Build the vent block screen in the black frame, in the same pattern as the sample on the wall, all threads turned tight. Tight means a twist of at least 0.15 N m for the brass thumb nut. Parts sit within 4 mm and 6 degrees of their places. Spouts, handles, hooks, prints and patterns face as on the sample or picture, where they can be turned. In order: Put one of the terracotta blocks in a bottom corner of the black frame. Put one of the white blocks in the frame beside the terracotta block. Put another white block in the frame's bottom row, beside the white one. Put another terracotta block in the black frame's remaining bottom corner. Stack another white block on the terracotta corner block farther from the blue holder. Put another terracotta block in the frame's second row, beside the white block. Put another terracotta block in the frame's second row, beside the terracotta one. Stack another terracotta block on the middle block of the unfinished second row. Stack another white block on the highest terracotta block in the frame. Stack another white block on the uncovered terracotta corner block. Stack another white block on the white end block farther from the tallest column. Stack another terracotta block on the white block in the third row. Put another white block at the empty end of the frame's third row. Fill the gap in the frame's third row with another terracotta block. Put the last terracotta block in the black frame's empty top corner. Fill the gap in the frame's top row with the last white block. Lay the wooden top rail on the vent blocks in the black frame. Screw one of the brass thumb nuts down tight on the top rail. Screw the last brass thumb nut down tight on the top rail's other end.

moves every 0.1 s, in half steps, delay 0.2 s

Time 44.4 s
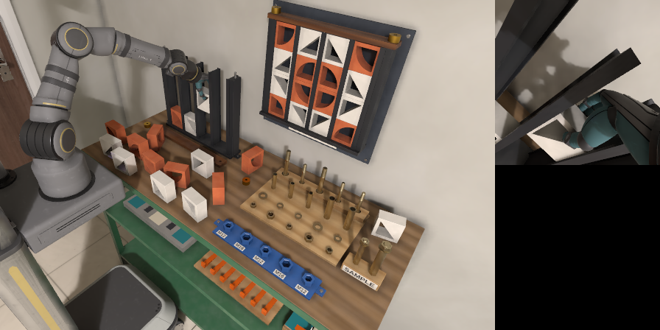C539 R465655533516598509563483576025t512520604i517558605m503558605e388582464

R499588494e604516459
R499564496e603516451
R498550500e590522457
R498546500
R498550500
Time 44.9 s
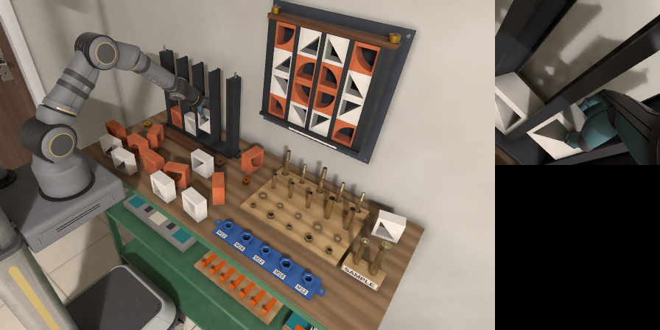C539 R465676533516598508563483576024t513521604i517558605m503559605e407586458

R498548500
R498542502
R498528500
R498514500
hold
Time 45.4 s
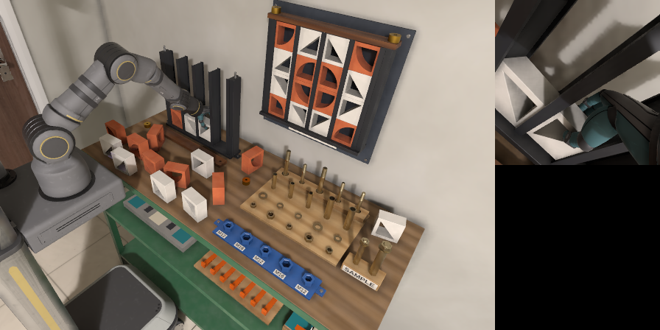C539 R465686533516598509563483576024t513521604i517557605m503559605e416592456

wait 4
R498500498
hold
hold
hold
Rt500505500i500496499
Rt500501500i500498500m500499500
Rt500499500i500501500m500501500
